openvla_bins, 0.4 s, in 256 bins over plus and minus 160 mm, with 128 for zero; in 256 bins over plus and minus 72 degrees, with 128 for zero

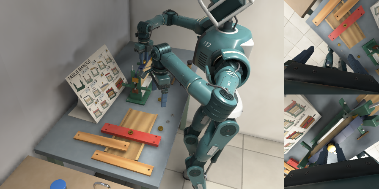R 10 -204 1488, 0 79 61, 75 -40 52, 25. L 71 5 1061, -1 80 60, -27 -58 76, 110. Base. Camera 952, 0 -80 -61

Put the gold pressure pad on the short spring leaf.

128 129 129 128 128 128 32 128 128 128 128 128 128 255 128 128 128
